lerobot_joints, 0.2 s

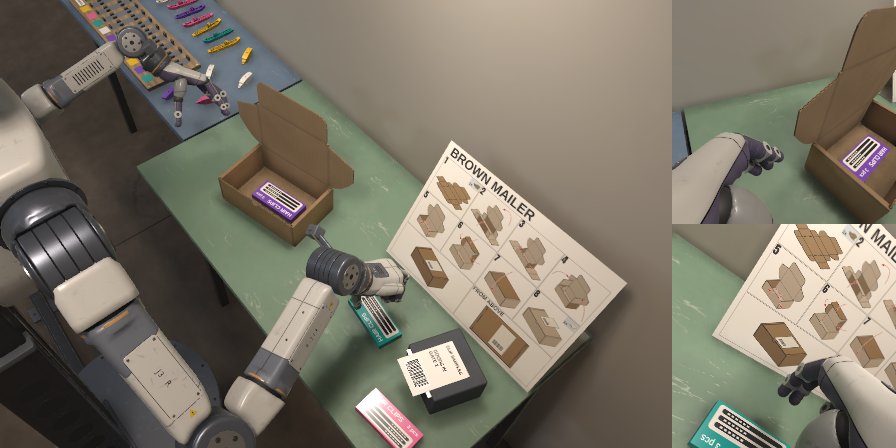R joints 0 48 -5 112 30 -69 32, 498 -388 881, 0 0 -100, 98 -18 0, 69, tips 15 5 124, 23 88 125, 6 88 125, -10 41 66, -22 39 60. L joints 9 34 -2 103 71 -75 12, 494 220 918, -23 -61 -76, -97 24 10, 96, tips 15 12 123, 21 -106 124, 4 -106 125, -12 -106 122, -28 -105 102. Torso joints 761. Base. Camera 59 -784 1927, 38 45 -81, 76 -65 0
{"right_j1.pos": -0.2, "right_j2.pos": 47.9, "right_j3.pos": -5.2, "right_j4.pos": 111.6, "right_j5.pos": 29.7, "right_j6.pos": -68.6, "right_j7.pos": 32.0, "right_grip.pos": 71, "right_thumb_x.pos": 15.1, "right_thumb_y.pos": 4.9, "right_thumb_z.pos": 124.4, "right_index_x.pos": 23.4, "right_index_y.pos": 88.4, "right_index_z.pos": 125.3, "right_middle_x.pos": 6.3, "right_middle_y.pos": 88.4, "right_middle_z.pos": 125.4, "right_ring_x.pos": -10.0, "right_ring_y.pos": 40.5, "right_ring_z.pos": 65.8, "right_little_x.pos": -21.5, "right_little_y.pos": 38.7, "right_little_z.pos": 60.0, "left_j1.pos": 8.8, "left_j2.pos": 33.8, "left_j3.pos": -2.2, "left_j4.pos": 102.8, "left_j5.pos": 70.9, "left_j6.pos": -74.9, "left_j7.pos": 12.2, "left_grip.pos": 100, "left_thumb_x.pos": 15.1, "left_thumb_y.pos": 12.0, "left_thumb_z.pos": 122.9, "left_index_x.pos": 20.9, "left_index_y.pos": -105.5, "left_index_z.pos": 124.3, "left_middle_x.pos": 3.6, "left_middle_y.pos": -106.0, "left_middle_z.pos": 125.0, "left_ring_x.pos": -12.4, "left_ring_y.pos": -106.4, "left_ring_z.pos": 121.7, "left_little_x.pos": -27.9, "left_little_y.pos": -104.7, "left_little_z.pos": 102.0, "t1.pos": 760.6, "forward.pos": 0.0, "left.pos": 0.0, "turn_left.pos": 0.0}

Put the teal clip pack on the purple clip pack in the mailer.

{"right_j1.pos": -1.2, "right_j2.pos": 46.8, "right_j3.pos": -5.9, "right_j4.pos": 109.4, "right_j5.pos": 28.4, "right_j6.pos": -65.7, "right_j7.pos": 31.4, "right_grip.pos": 72, "right_thumb_x.pos": 15.1, "right_thumb_y.pos": 4.9, "right_thumb_z.pos": 124.4, "right_index_x.pos": 23.4, "right_index_y.pos": 88.5, "right_index_z.pos": 125.3, "right_middle_x.pos": 6.3, "right_middle_y.pos": 89.2, "right_middle_z.pos": 125.5, "right_ring_x.pos": -10.0, "right_ring_y.pos": 40.5, "right_ring_z.pos": 65.8, "right_little_x.pos": -21.3, "right_little_y.pos": 38.7, "right_little_z.pos": 60.1, "left_j1.pos": 8.8, "left_j2.pos": 33.8, "left_j3.pos": -2.2, "left_j4.pos": 102.8, "left_j5.pos": 70.9, "left_j6.pos": -74.9, "left_j7.pos": 12.3, "left_grip.pos": 100, "left_thumb_x.pos": 15.1, "left_thumb_y.pos": 12.1, "left_thumb_z.pos": 122.8, "left_index_x.pos": 20.6, "left_index_y.pos": -105.0, "left_index_z.pos": 124.1, "left_middle_x.pos": 3.6, "left_middle_y.pos": -106.2, "left_middle_z.pos": 125.0, "left_ring_x.pos": -12.1, "left_ring_y.pos": -107.3, "left_ring_z.pos": 121.6, "left_little_x.pos": -27.8, "left_little_y.pos": -105.0, "left_little_z.pos": 102.1, "t1.pos": 760.5, "forward.pos": 0.0, "left.pos": 0.1, "turn_left.pos": 0.0}
